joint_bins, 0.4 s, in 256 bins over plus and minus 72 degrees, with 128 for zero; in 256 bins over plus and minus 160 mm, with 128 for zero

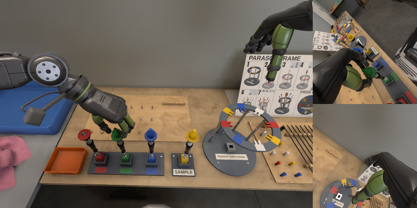R joints 108 63 -69 119 -95 97 -125, 422 -252 413, 0 0 -100, 100 0 0, 96, tips 15 -12 123, 21 106 124, 4 106 125, -13 107 122, -28 104 102. L joints 116 56 -115 125 125 -50 -44, 329 117 239, 0 1 -100, 14 99 1, 30, tips 15 -24 124, 24 -69 125, 6 -69 125, -10 -40 66, -22 -39 60. Torso joints 419. Base. Head 0 49. Camera 100 0 620, 66 0 -75, 0 -100 0

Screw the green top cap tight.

128 128 128 128 128 128 128 255 128 128 128 128 128 128 128 128 128 128 128 128 128 128 128 141 131 115 140 102 143 177 51 128 123 128 128 134 128 128 132 128 128 128 128 128 128 128 128 128 128 128 128 128
